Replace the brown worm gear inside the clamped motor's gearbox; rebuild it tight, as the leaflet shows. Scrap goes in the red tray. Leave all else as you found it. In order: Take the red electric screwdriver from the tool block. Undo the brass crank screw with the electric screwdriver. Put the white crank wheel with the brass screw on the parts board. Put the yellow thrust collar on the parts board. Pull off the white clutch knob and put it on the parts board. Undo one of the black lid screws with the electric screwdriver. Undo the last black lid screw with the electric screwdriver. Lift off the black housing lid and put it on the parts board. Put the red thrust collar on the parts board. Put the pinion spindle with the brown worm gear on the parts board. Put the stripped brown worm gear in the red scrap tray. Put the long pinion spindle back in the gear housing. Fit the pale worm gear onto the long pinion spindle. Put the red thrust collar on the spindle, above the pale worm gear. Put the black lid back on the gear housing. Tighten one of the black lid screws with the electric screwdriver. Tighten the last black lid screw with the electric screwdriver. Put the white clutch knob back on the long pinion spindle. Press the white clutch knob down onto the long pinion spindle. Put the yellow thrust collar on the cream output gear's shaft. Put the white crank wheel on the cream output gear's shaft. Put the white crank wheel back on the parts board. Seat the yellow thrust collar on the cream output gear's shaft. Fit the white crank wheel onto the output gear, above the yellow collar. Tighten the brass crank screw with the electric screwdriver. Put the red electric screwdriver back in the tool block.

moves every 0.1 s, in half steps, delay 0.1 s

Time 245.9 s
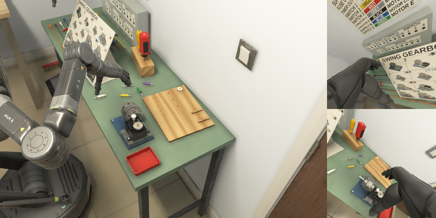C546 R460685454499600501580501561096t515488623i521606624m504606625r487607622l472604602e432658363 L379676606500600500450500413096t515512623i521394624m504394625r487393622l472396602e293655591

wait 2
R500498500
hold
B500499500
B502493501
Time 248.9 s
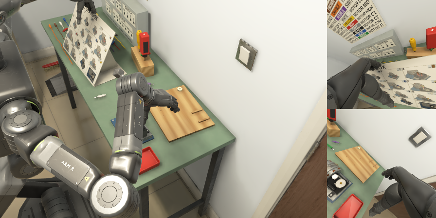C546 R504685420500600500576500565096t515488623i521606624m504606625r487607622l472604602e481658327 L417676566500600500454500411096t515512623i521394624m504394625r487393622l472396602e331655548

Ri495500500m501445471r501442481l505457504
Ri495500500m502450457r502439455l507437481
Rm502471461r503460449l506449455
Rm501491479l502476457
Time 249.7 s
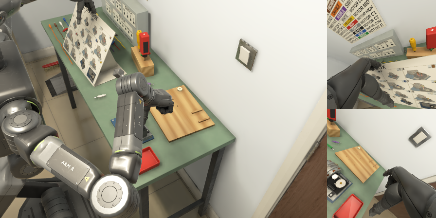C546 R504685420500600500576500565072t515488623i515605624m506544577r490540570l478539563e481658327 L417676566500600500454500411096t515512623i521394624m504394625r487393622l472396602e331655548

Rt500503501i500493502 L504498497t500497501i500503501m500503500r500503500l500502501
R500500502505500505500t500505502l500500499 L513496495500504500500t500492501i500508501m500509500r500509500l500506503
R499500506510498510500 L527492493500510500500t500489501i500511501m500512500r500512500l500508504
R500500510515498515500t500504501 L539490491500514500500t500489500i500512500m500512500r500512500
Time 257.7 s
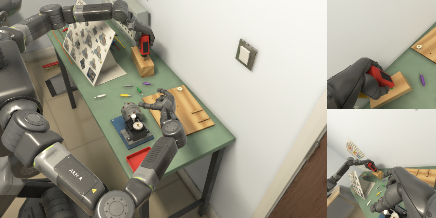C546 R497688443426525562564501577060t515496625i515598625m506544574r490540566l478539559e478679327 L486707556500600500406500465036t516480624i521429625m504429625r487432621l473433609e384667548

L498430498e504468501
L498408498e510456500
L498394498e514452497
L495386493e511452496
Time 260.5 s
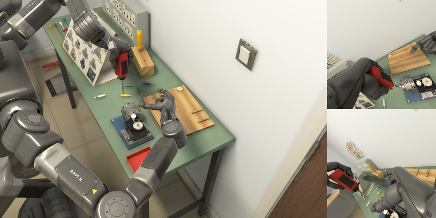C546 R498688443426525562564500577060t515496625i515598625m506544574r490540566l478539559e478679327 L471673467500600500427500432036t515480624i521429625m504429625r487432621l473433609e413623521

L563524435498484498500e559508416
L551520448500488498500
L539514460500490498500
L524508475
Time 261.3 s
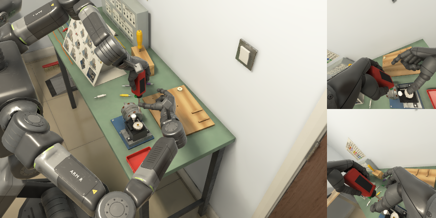C546 R497688443426525562564500577060t515496625i515598625m506544574r490540566l478539559e478679327 L487679452500600500436501423036t514480624i521429625m504429625r488431622l473433609e428625499

hold
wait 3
L494496503t502462486r500507498
hold
hold
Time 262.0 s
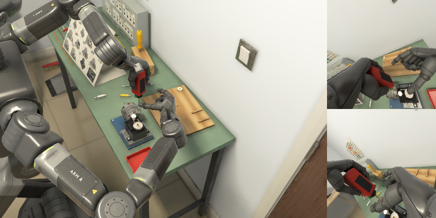C546 R498688443426525562564500577060t515496625i515598625m506544574r490540566l478539559e478679327 L487679452501600500436501423036t514480624i521429625m504429625r487431622l473433609e428625499

hold
R483500507
R470504516
R454510525500502498500
R449510530
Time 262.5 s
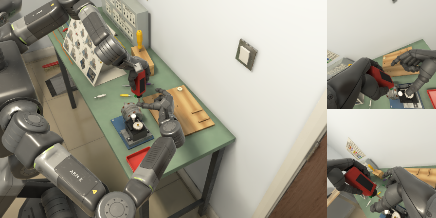C546 R495689444426525562564501577060t515496625i515598625m506544574r490540566l478539559e478679327 L487679452501600500436501423036t514480624i521429625m504429625r487432622l473433609e428625500

R447510530
R452510525 Lt503462486
R459506508
R468502492
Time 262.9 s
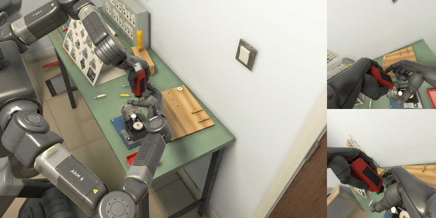C546 R486691449426526563565500576060t515496625i515598625m506544574r490540566l478539559e478680328 L487679452501600500436501423036t514480624i521429625m504429625r487432622l473433609e428625500

R479498484
R488498488
R493498495i500496502 L498496502500498500500
Ri500496501
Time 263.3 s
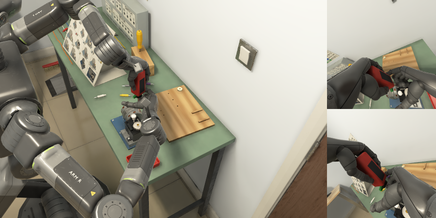C546 R482692447427526563565500576062t515496625i515601625m506544574r490540566l478539559e476679325 L486679452500600500436500423036t515480624i521430625m504429625r487432622l473433609e428625499

R502498510
R510496512i500493501
R527492501
R541488482i499500500
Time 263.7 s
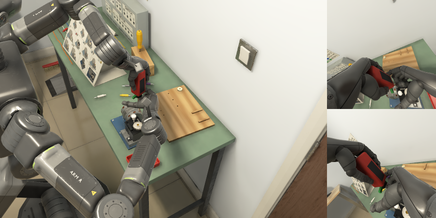C546 R483692449426526562565500576060t515496625i515597626m506544574r490540566l478539559e477680326 L487679452500600500437500423036t515480624i521430625m504429625r487432622l473433609e428625499

R550492462497498494500i500502500e496486491
R546504455492494487500e498482490
R526524465486488478500e502488498
R501546482483484473500e505498505
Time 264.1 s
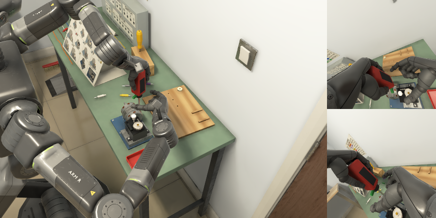C546 R492691443426530561564499577060t515496625i515598626m506544574r490540566l478539559e476678325 L487679452500600500437500423036t515480624i521430625m504429625r487432622l473433609e428625499

R487556494482482471500e508500509 L496494503
R481560497480484471500
R480558500480484471500
R479558498480484469500
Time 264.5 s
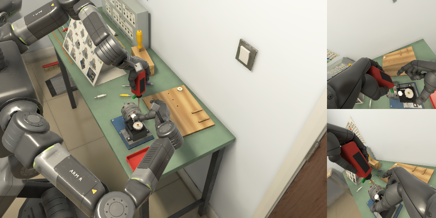C546 R492703439428550548554498584060t515496625i515598626m506544574r490540566l478539559e478678327 L487679452500600500437500423036t515480624i521430625m504429625r487432622l473433609e428625499

R481556497482484471500
R482552501483486473500
R478546512488488480500 Lt504461486r501506498
R475538521491492485500
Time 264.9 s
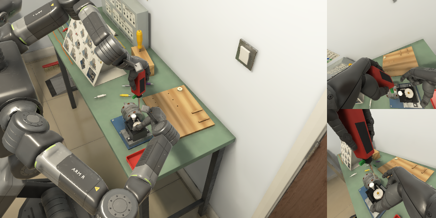C546 R489715438435568533545499589060t515496625i515598626m506544574r490540566l478539559e479678329 L487679452500600500437500423036t515480624i521430625m504429625r487432622l473433609e428625499

R479526520494496491500
R487512517
R492504510
hold
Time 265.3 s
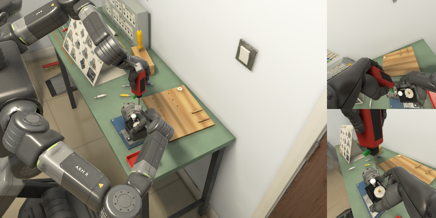C546 R485721442439574528541500591060t515496625i515598626m506544574r490540566l478539559e481680332 L487679452500600500437500423036t516480624i521430625m504429625r487432621l473433609e428625499

hold
hold
R498504500t500505500i500495500 L496496499500504500500
R498510500t500510500i500490500 L495496497500508500500
R496520499t500511500i500490500 L497496494500514500500
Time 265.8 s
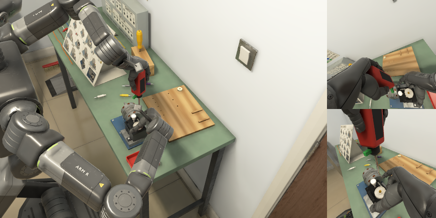C546 R485722442439574528541500591059t515497625i515597626m506544574r490540566l478539559e481681333 L487679452500600500436500423036t516480624i521430625m504429625r487432621l473433609e428625499

R496526499t500510500i500490500 L497496493500520500500
R496522501t500510500i500490500 L494496489500528500500
R496512501500498500500t500505500i500495500 L493498485500532498500
Rt500508499i500492499m500500499r500500499 L493498483498534498500
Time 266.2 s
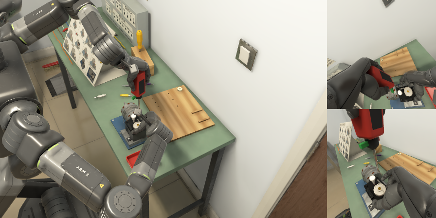C546 R485727442439574528541500591039t515509625i515583626m506544574r490540566l478539559e480683333 L486679450500600500426500432036t516480624i521430625m504429625r487432621l473433609e427625501

Rt500499500i500498500m500499500 L493498483498536500500
Rt500502500i500497500 L493496483500538500500e492502520
Rt500506499i500492499 L495496483500538500500e494502513
Rt501520497i502479496m500500497r500500498l501500498 L495498483500538498500t501461486e493502516
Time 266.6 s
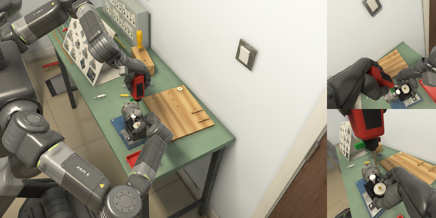C546 R485727442439574527541500591032t515513625i515578626m506543574r490540566l478539559e480683333 L486680447500600500412500452036t516480624i521430625m504429625r487432621l473433609e426627505

R498498500t500501500i500500499m500501500r500500501l501500500 L493502483500536500500
Ri499507501l500500501 L493506485500534500500
Rt499494501i499510501 L493508485498532500500
Ri499505501m500500501 L494514489498526498500
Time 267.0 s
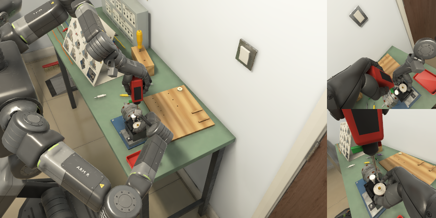C546 R485727442439574527541500591025t515519624i515573625m506544573r490540566l479539559e480683333 L485681443500600500403500475036t515480624i521430625m504429625r487432621l473433609e425628508

Rt500499500i500501500 L495518493500518498500
L495518495500510500500
L497512496
L498504500
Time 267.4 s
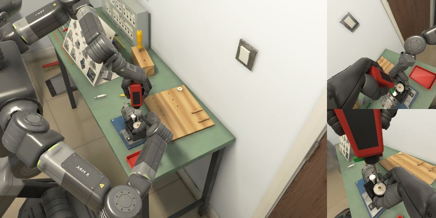C546 R485727442439574527541500591030t515516625i515578625m506544574r490540566l478539560e480683333 L485685441500600499401500489036t515480624i521430625m504429625r487432621l473433609e425632511

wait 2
L496496501
hold
Rt500506500i500494500
Rt500512500i500489500
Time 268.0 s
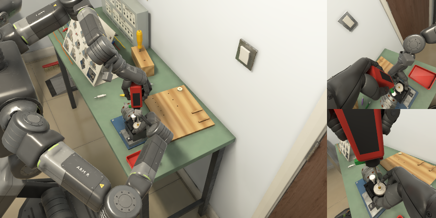C546 R485727442439574527541500591030t515516625i515578625m506544574r490540566l478539560e480683333 L485686441500600499401500489036t515480624i521430625m504429625r487432621l473433609e425632511

Rt500512500i500488500
Rt500512500i501488500
Rt501512497i502487497m500500499r500500498l501500499
Rt502526491i504473490m500500497r500500497l501500497
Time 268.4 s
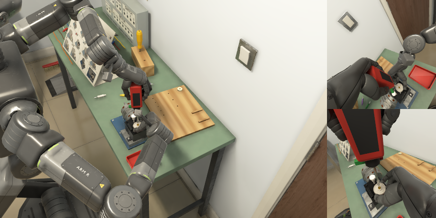C546 R485727442439574527541500591019t515523625i515571626m506544574r490540566l478539560e480683333 L485686441500600499401500489036t515480624i521430625m504429625r487432621l473433609e425632511

Rt503537484i506463483
Rt504538484m500500497r500500497
Rt504541483i507462483m500500497r500500497l501500497
Rm500500497
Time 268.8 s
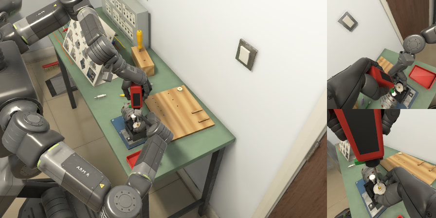C546 R485727442439574527541500591017t515524624i516569625m506544571r491540563l479539557e480683333 L485686441500600499401500489036t515480624i521430625m504429625r487432621l473433609e425632511

Rm500500497r500500497
Rm500500497r499500497l500500498
hold
Rm500500497r500501497l500500498 L496498501
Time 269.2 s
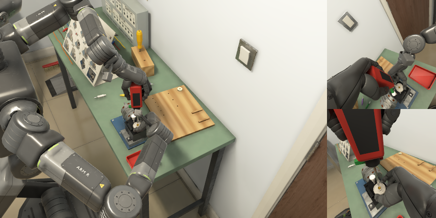C546 R485727442439574527541500591017t515524625i515569625m507544567r491540560l480539554e480683333 L485686441500600499401500489036t515480624i521430625m504429625r487432621l473433609e425632511

L496504501
L494512503
Rm500501498r499501499l500501499 L496516503
L496518501
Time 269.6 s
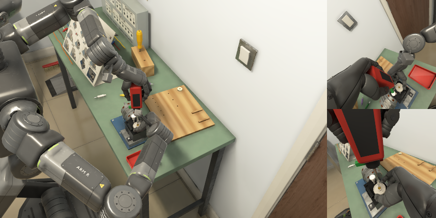C546 R485727442439574527541500591017t515524625i515569625m507544565r491541557l479539552e480683333 L485687441500600499401500489036t515480624i521430625m504429625r487432621l473433609e425633511

L496518501
Rr500502499l500501499 L496516501500502500500
hold
L496512503t504461486m500512497r500504499
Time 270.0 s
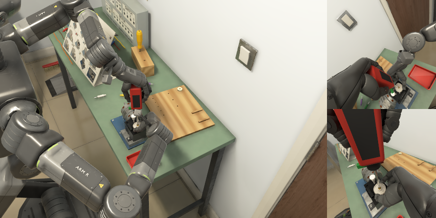C546 R485727442439574527541500591018t515525625i515569625m507545563r490541557l479541552e480683333 L485688441501600499401501490036t515480624i521430625m504430625r487432621l473433609e425634511

L496510503
hold
hold
hold
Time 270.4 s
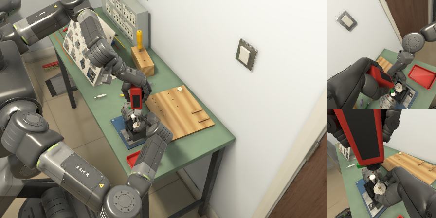C546 R485727442439574527541500591018t515525625i515569626m507545563r490543556l478541551e480683333 L485688441501600499400501490036t515480624i521430625m504429625r487432621l473433609e425634511

hold
L496510503
hold
hold
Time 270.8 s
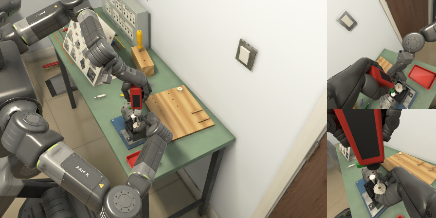C546 R485727442439574527541500591018t515525625i515569626m507545563r490543556l478541551e480683333 L485688441501600499400501490036t515480624i521430625m504429625r487432621l473433609e425634511

Rt506540483l500501500
hold
L496510503
hold
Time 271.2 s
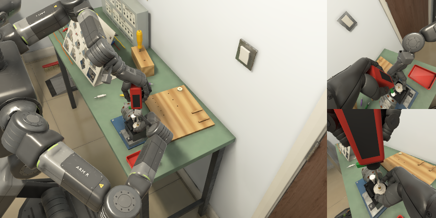C546 R485727442439574527541500591018t515525625i515569626m507545563r490543556l478542551e480683333 L485688441501600499400501490036t515480624i521430625m504429625r487432621l473433609e425634511

hold
hold
hold
hold
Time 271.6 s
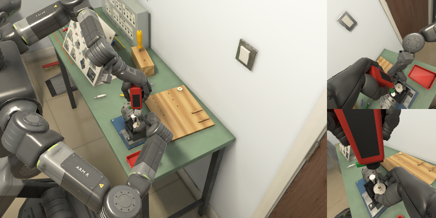C546 R485727442439574527541500591018t515525625i515569626m507545563r490543556l478542551e480683333 L485687441501600499400501490036t515480624i521430625m504429625r487432621l473433609e425634511

L496510501
hold
hold
hold
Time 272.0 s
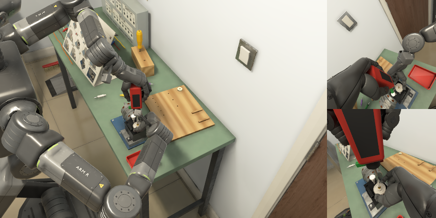C546 R485727442439574527541500591018t515525625i515569626m507545563r490543556l478542551e480683333 L485687441501600499400501490036t515480624i521430625m504429625r487432621l473433609e425634511

hold
hold
L496510503
hold
